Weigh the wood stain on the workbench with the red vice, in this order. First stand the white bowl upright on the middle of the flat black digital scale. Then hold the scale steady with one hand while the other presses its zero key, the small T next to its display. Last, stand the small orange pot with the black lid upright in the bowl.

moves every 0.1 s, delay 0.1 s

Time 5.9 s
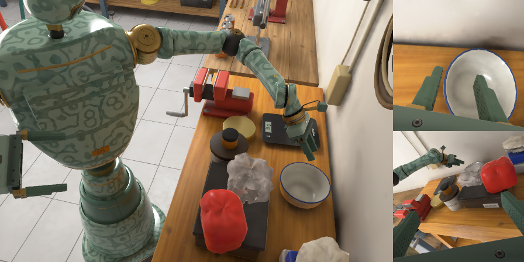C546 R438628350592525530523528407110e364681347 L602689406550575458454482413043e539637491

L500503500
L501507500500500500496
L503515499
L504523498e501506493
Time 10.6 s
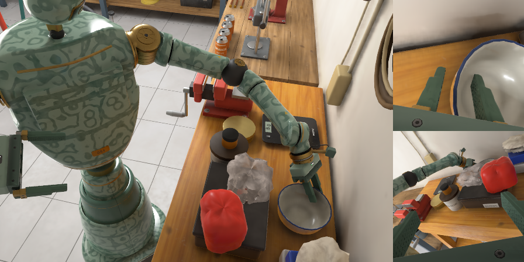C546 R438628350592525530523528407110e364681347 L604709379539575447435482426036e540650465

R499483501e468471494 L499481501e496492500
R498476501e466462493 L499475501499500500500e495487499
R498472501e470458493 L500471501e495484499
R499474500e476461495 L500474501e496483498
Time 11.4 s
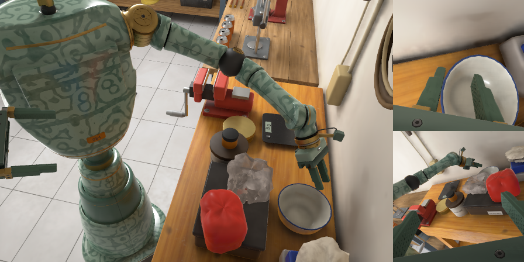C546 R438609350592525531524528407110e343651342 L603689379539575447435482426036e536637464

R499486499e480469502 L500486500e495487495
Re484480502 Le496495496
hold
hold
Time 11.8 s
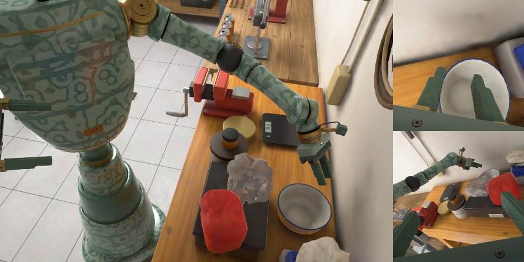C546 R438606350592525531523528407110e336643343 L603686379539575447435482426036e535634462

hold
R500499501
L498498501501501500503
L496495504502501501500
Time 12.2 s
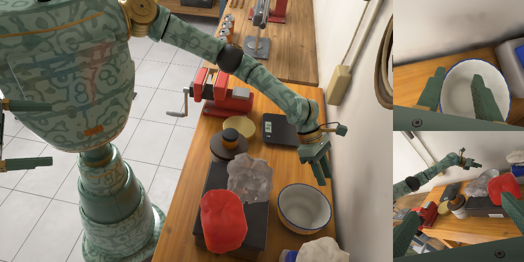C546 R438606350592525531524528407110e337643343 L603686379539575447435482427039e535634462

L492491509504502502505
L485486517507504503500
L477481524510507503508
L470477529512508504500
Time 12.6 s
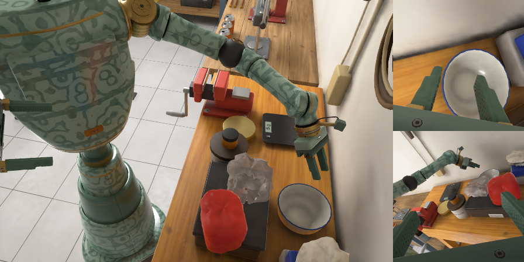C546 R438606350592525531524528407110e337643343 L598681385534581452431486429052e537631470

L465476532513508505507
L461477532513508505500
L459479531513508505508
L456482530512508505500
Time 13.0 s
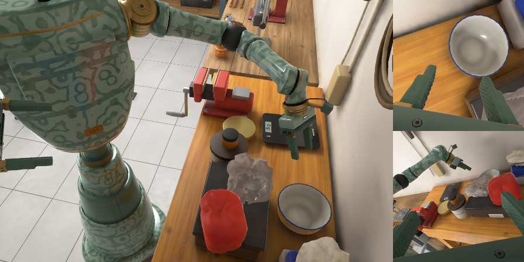C546 R438606350592525531524528407110e337643343 L582671397524590464425494435067e538623482

L455485528511507505506
L453489526511506505500
L452493523510506504500
L451499519509506504500
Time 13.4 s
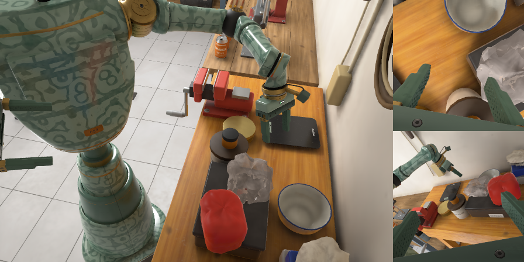C546 R438606350592525531524528407110e337643343 L564666408516596475419498441073e538617491

L451504515508505504500
L457510509506504503500
L464513504505503502500
L474513501504502502500
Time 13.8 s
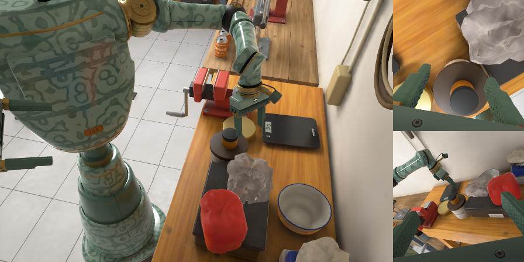C546 R438606350592525531524528407110e337643343 L547669412511598482416500445073e537616494

L485510499
L493505499501501501500
hold
hold
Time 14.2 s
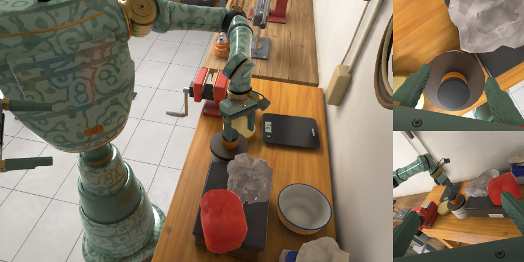C546 R438606350592525531524528407110e337643343 L541672411509598485415500447073e538618492

L500500500
L500501500
L500506500
L499514500
L499524500
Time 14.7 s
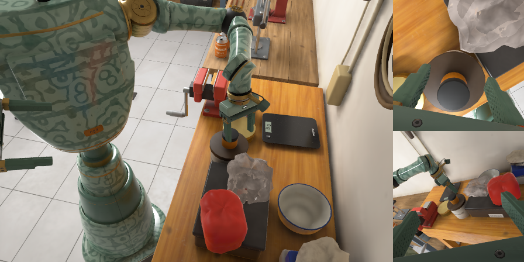C546 R438606350592525531524528407110e337643343 L541675411509598485415500447073e537619492

L499531500
L499531500
L499527500
L500518500
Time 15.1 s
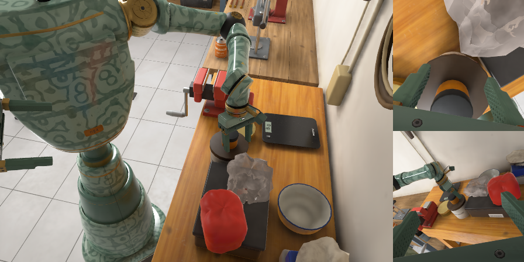C546 R438606350592525531523528407110e337643343 L541687411509598485415500447073e537623491

L500510500
hold
hold
L499500500
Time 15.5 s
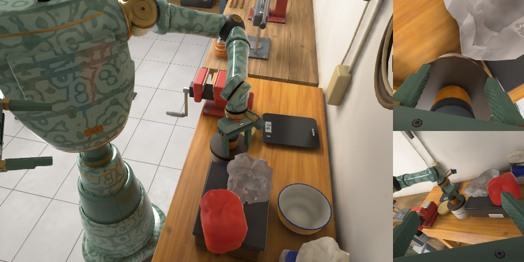C546 R438606350592525531524528407110e337643343 L541690411509598485415500447073e536624491

L499502500
L500504500
L500506500
L500507500
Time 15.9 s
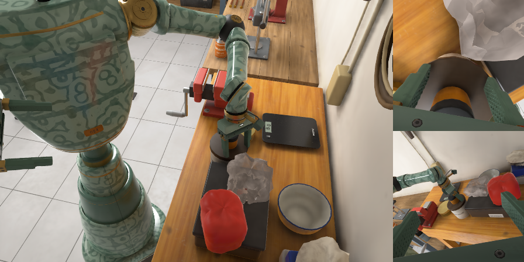C546 R438606350592525531524528407110e337643343 L541691411509598485415500447073e536624491

L500507501
L500508501501499500503
L500509501501499500503
L500510501501500500503
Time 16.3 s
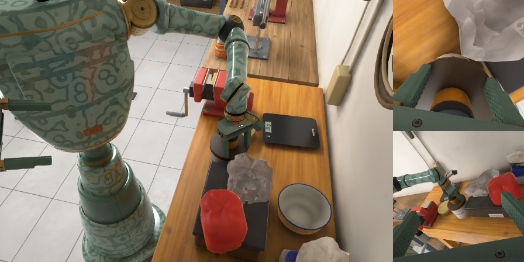C546 R437606350592525531524528407110e337643343 L541692411509598485415500447075e536625491

L500511500
hold
hold
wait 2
L499511501
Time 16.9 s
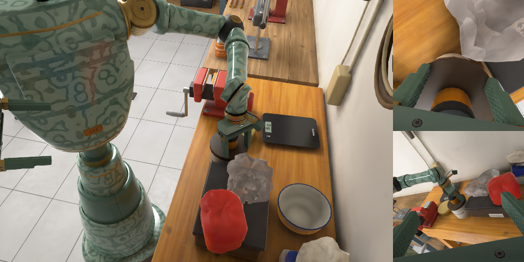C546 R437606350592525531524528407110e337643343 L541692411509598485415499447075e536625491

L496511503
L492511506
L483511511
L476511516502500500500
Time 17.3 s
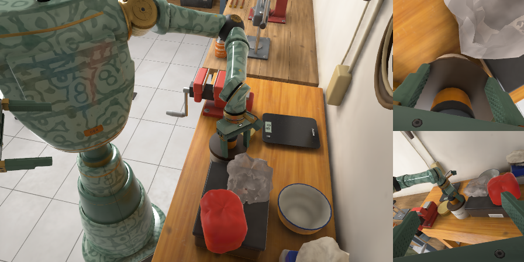C546 R438606350592525531523528407110e337643343 L539692412509598484415499447075e536624492

L474511519
L474511520
L477511521
L480512524
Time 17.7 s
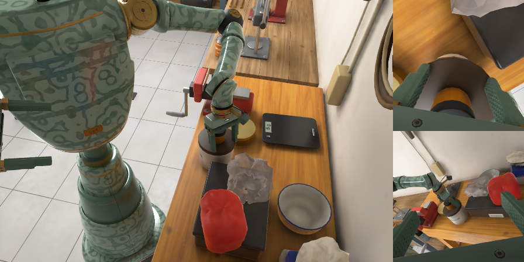C546 R437606350592525531524528407110e337643343 L529691419509598484416499446076e535621497

L484511529
L488511532503500500500
L491511533
L493511534
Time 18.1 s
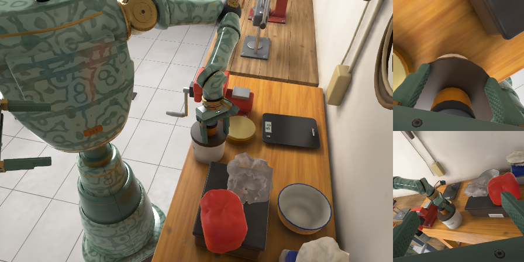C546 R437606350592525531524528407110e337643343 L524691427509598484416499446076e534615503

L493511535
L494511535
L496511535
L499510535
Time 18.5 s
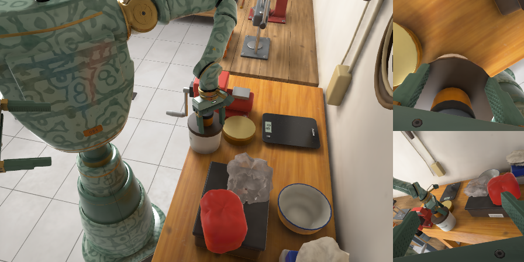C546 R437606350592525531524528407110e337643343 L521691439509598484416499446076e531605510

L503510535
L506510534
L508510534
L508510532
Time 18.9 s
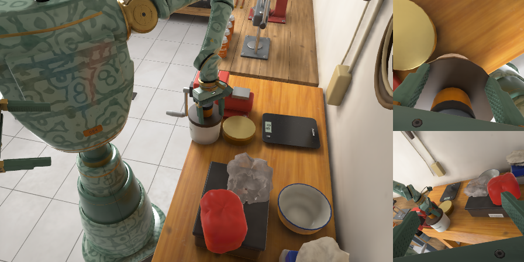C546 R437606350592525531524528407110e337643343 L522691452509598484415499447076e526590516

L507510525
L505510518
L504510512
hold
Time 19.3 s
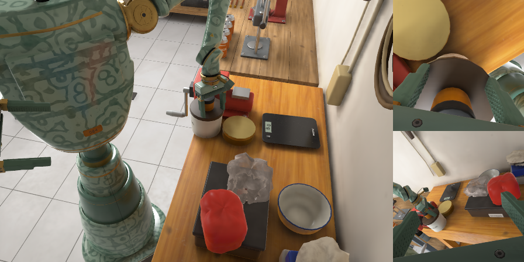C546 R437606350592525531524528407110e337643343 L523691458509598484415499447076e524585517

hold
L502501502500500500500
L503501503501500500500
L504501502502500499500
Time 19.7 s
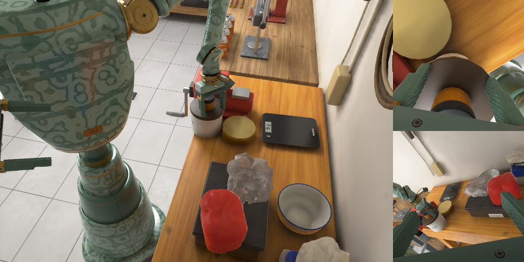C546 R438606350592525531524528407110e337643343 L523691459508598484415499447076e523584517

L504492499
L506481493
L509471487
L512468483
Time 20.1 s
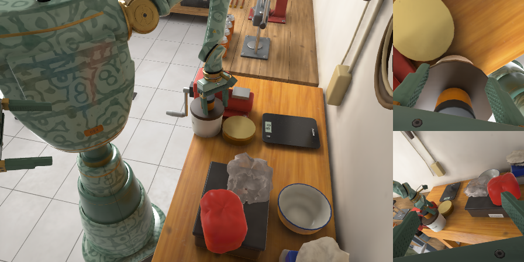C546 R438606350592525531523528407110e337643343 L526684456509599486416500447076e522580517

L516470483500498500500
L518474485500495500500
L518483493500490500500
L519491501500486500500e498499502
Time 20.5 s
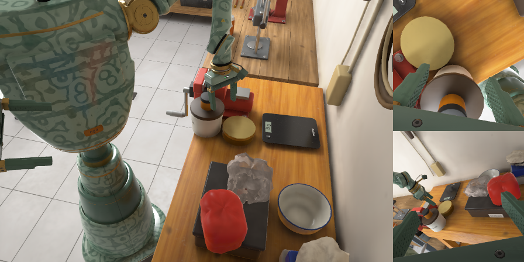C546 R438606350592525531523528407110e337643343 L533673450511599487420501440076e521576516

L519498507499483501500
L520501510499481501503
L520502511500481500500
L520503511500480500500
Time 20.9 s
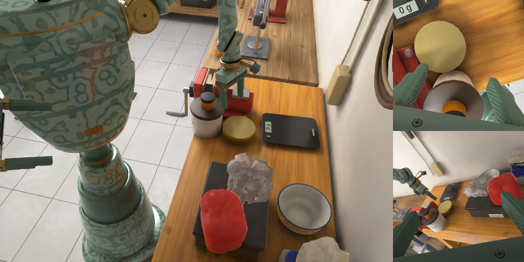C546 R438606350592525531524528407110e337643343 L541673453512599489435500424079e520576517

L519503511500480500500
L519502512500481500500
L519502512500481500500
L519502512500481500503
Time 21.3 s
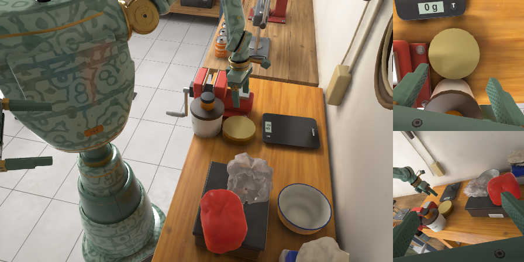C546 R438606350592525531524528407110e337643343 L550675459515599493462499407079e521576516

L519502511500480500500
L519502511500480500500
L519503511500481500500
L519503511500481500503
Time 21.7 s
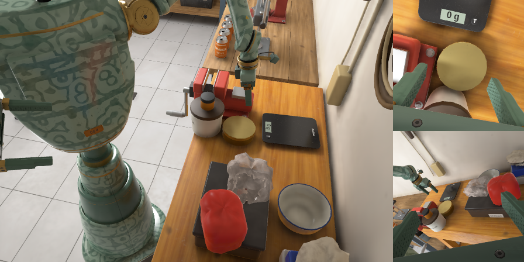C546 R438606350592525531524528407110e337643343 L557675463516599497486499401082e521576515

L519502511500481500500
L519502512500480500500
L519502512500481500500
L519502511500481500500
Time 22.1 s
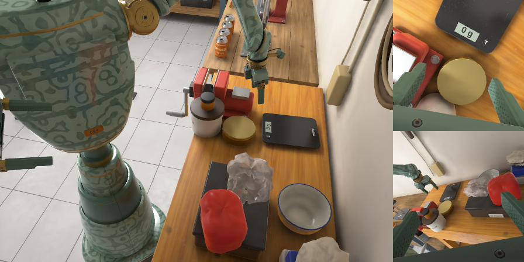C546 R438606350592525531524528407110e337643343 L565677468516599502515499401085e523577514

L518502511500480500500e505509499
L519502511500480500504
L519502511500481500500
L518503511500481500500
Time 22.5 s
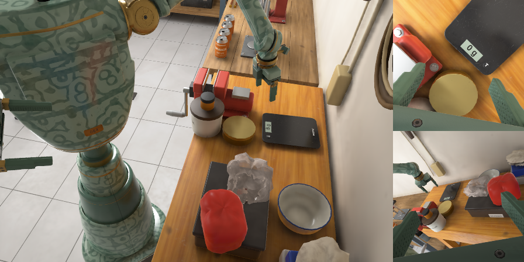C546 R438606350592525531523528407110e337643343 L574678473514599506545499410089e525581513

L518503511500480500500
L518502511500480500500
L519502511499481500500
L519502512500481500500
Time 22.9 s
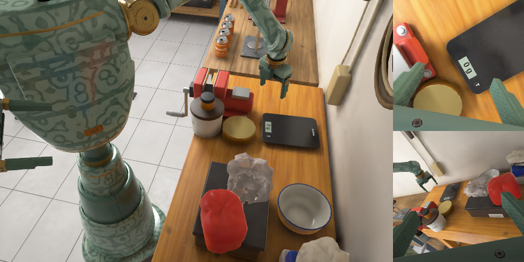C546 R438606350592525531523528407110e337643343 L580679477512599509566499424089e527584512

L518502511500481500500
L518502511500480500500
L519502511500481500500
L519502511500481500500
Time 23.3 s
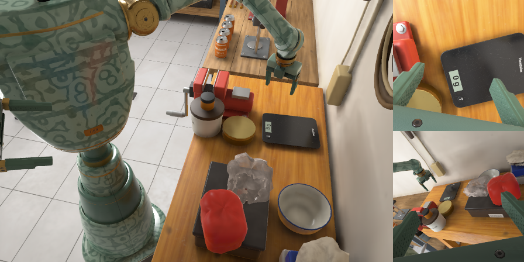C546 R438606350592525531523528407110e337643343 L588680482508599512584499446089e529590511

L519502511500481500500
L519502510500481500500
L518502510500482500500
L516502509500484500500
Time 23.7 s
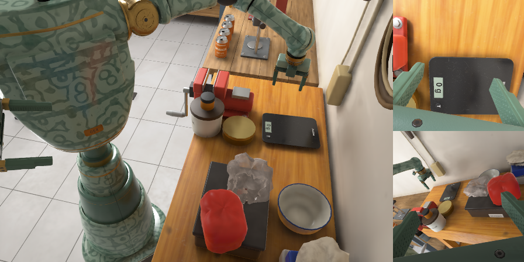C546 R438606350592525531523528407110e337643343 L596681487504599514596500470089e532600509

L511502507500488500500
L507501504500492500500
L503500502
hold
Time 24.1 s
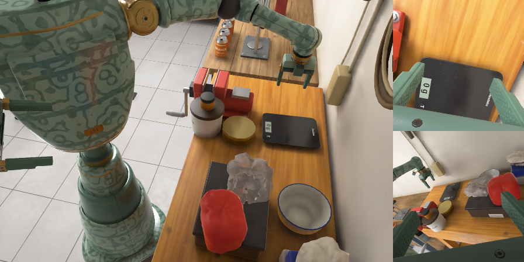C546 R438606350592525531523528407110e337643343 L600682489502599514599500487089e533611506

hold
hold
R500500500 L500500500
R500504500e495500498 L500504500e500504500
R500512500e491503497 L500512500e500511500
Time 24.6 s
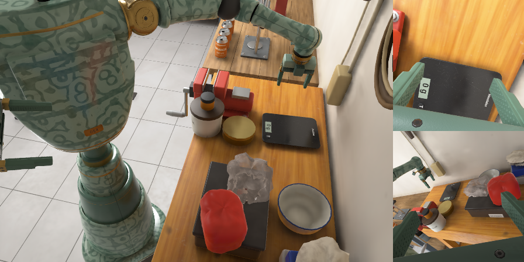C546 R438606350592525531524528407110e336643343 L600682489502599514599500486089e533611506

R499520500e489509497 L500520500e501517499
R499526499e489514499 L500526500e501521499
R500527499e491516499 L500527500e501521498
R500525500e493516499 L499524500e501519499
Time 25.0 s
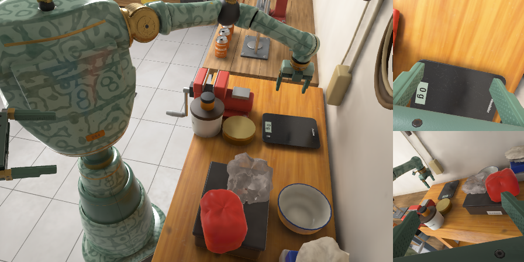C546 R438614350592525531523528407110e332646342 L600689489502599514599500486089e533617506

R500521500e495515497 L500520500e501515499
R499520500e496516497 L500520500e502514499
R499520500e495515497 L500520500e502514498
R499518501e495513496 L499518500e501512499
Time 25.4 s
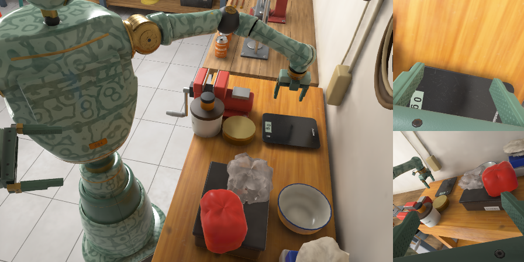C546 R438623350592525531523528407110e330653341 L600699489502599514599500486089e534624505

R499511501e497509495 L499511500e501506499
R499503501e499503496 L500503500
hold
hold
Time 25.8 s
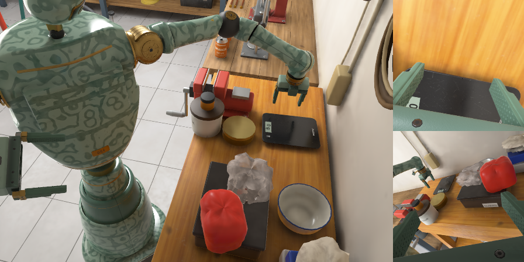C546 R438628350592525531524528407110e329656339 L600704489502599514599500486089e534627505

hold
hold
L500509500
L500518501499500500500
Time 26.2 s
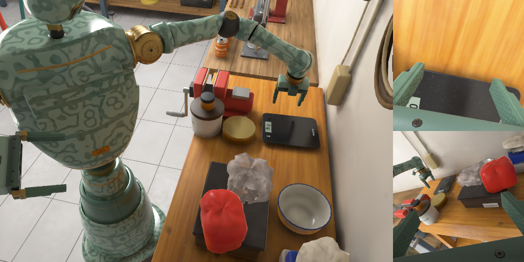C546 R438628350592525531524528407110e329656339 L600704489502599514599500486089e534628505

L501526501
L501529502499500500500
L501526500
L500519500
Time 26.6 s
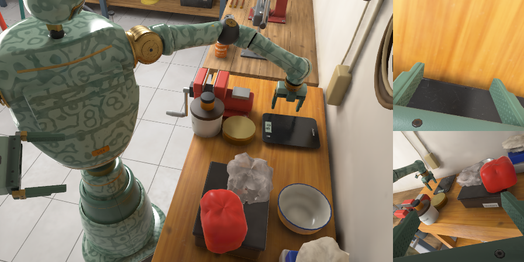C546 R438628350592525531524528407110e329656339 L600715490502599513599500486089e535637503

L500510498
L499505495500500500500
L498501488498500500500
L497500481497501500500
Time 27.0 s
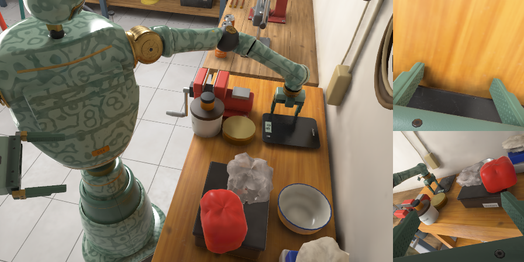C546 R438628350592525531524528407110e329656339 L600719489502599512599500486089e535640502

L495499472495502501500
L494500464493503501500
L493500460493504501500
R500500499 L493500462494504501500
